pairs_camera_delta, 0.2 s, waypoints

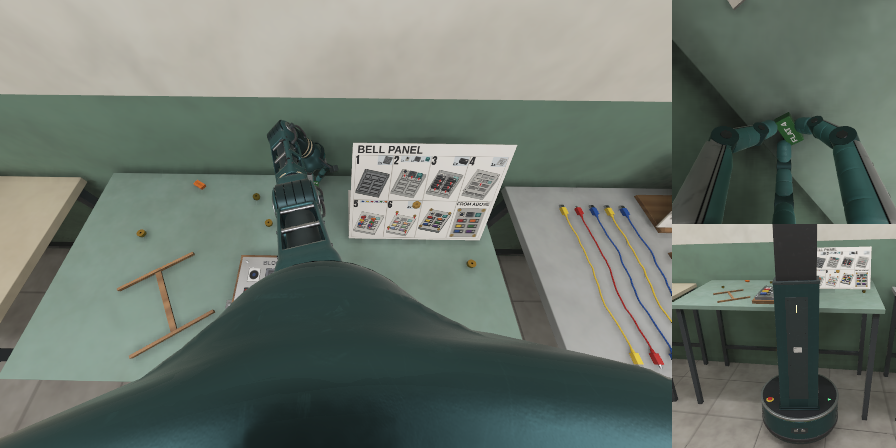R -81 -157 879, 0 47 88, -89 40 -21, 24, tips 0 -18 152, 20 12 154, -16 9 153. Base. Head -7 62. Camera 1571, 0 -47 -88

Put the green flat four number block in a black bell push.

position x=+0 y=+0 z=-2 rotation rx=+0.5 ry=+0.1 rz=-0.3 grip=-14 thumb thumb_x=+0 thumb_y=+3 thumb_z=-1 index index_x=-15 index_y=-9 index_z=-7 middle middle_x=+4 middle_y=-2 middle_z=-1 | base forward=+0 left=+0 turn_left=+0.0
